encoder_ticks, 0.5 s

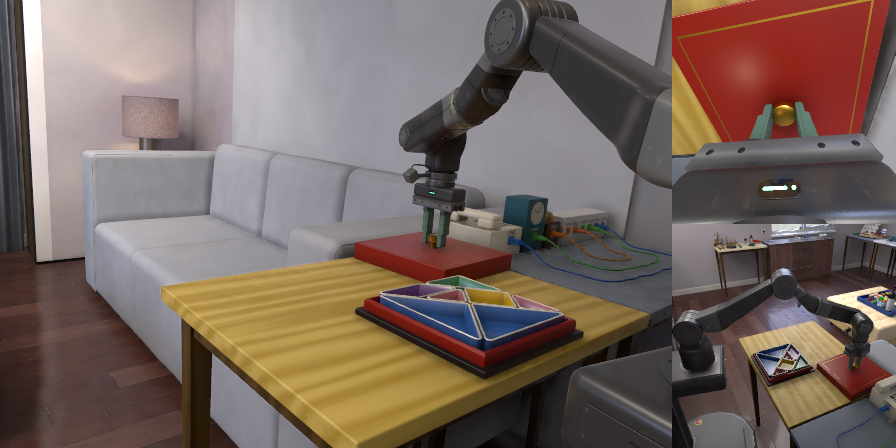R joints 8 73 36 0 71 70, 765 -170 857, 0 0 -100, 98 20 0, 31. Torso joints 495. Base. Camera -138 549 1114, 87 -45 -20, -45 -89 6
2144,2880,2460,2048,2853,2847,31,495,0,0,2048

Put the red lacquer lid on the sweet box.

2119,2724,2683,2047,2784,2879,21,495,0,0,2048
